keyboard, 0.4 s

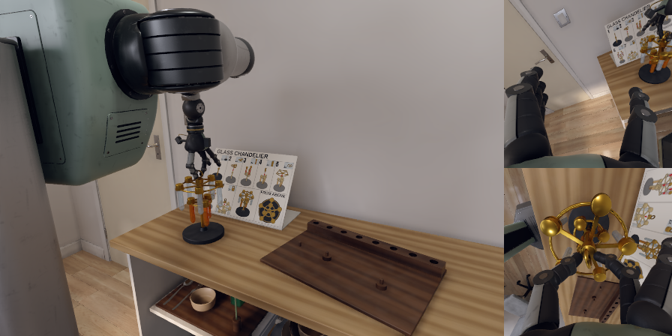R -203 299 1043, 0 100 -1, 44 1 90, 16, tips 0 -17 145, 23 102 129, 0 16 147, -23 102 129. L -613 128 1000, 49 38 78, 66 43 -62, 126, tips 0 76 145, 23 -74 147, 0 -74 147, -23 -74 147. Base. Camera 1345, -1 26 96, 100 3 0

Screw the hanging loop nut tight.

R> d1 q45 z16 thumb 0 -4 0 middle 0 5 0
